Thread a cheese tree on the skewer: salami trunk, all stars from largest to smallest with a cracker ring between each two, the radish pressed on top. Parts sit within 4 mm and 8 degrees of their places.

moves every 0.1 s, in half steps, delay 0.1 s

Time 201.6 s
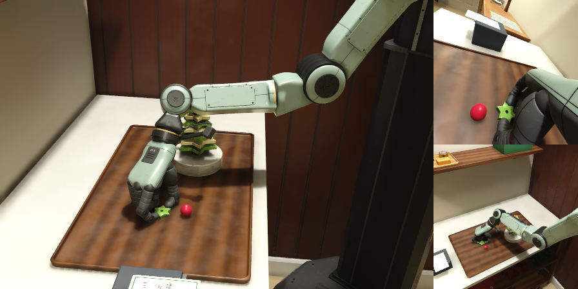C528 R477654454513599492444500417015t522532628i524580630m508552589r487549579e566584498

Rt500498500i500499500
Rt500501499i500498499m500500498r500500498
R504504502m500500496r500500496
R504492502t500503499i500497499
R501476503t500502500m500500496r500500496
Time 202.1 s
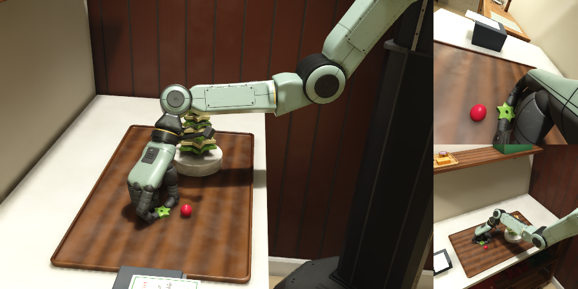C528 R477654454513599492445500417014t522532628i523578630m508553586r487549577e567585498

R497452507500508500500
R497432518500518500500m500500496r500500497
R496418529500524500500
R498408540500530500500t500502499m500501497r500501498
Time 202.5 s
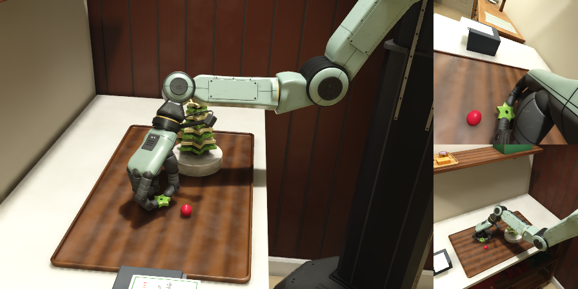C528 R477644456512599491439500421013t522533629i523578630m508553583r487549573e570586499

R501410553501532498500
R506416561499532497500
R514422569499530497500
R520428574501530498500
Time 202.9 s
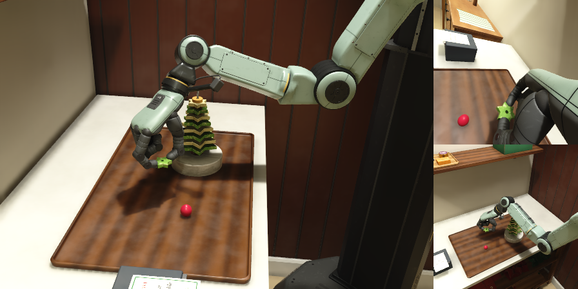C528 R477625466509599488422499437014t522533629i523579630m508554580r487550571e575589502

R525432578501528498500
R531434579499528497500
R536436579499528497500
R538438578499530497500
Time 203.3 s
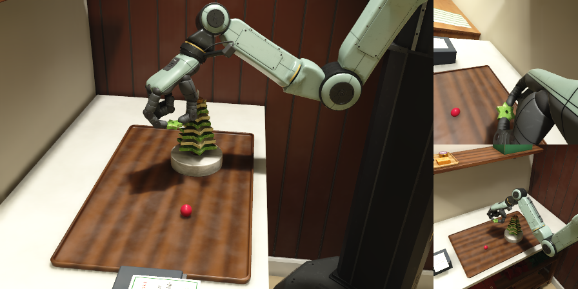C528 R482609483507599485410499456014t522533629i523579630m508554580r487550571e581592506

R538442579501532498500
R537448581503532499500
R534468578503530499500
R526488570503524497500
